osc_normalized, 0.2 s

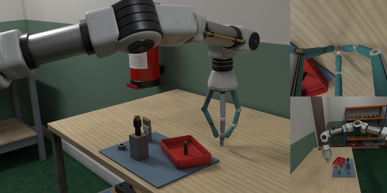R 677 -456 37, 0 0 -100, 8 -100 0, 19, tips 0 -17 200, 14 8 199, -13 8 200. Base. Camera -216 -1017 476, 68 67 -28, 69 -72 -5

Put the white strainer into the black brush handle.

[0.000, 0.000, 0.000, 0.000, 0.000, 0.000, 0.90, 0.000, 0.029, 0.000, -0.014, -0.007, -0.001, 0.025, -0.015, 0.000, 0.000, 0.000, 0.000]
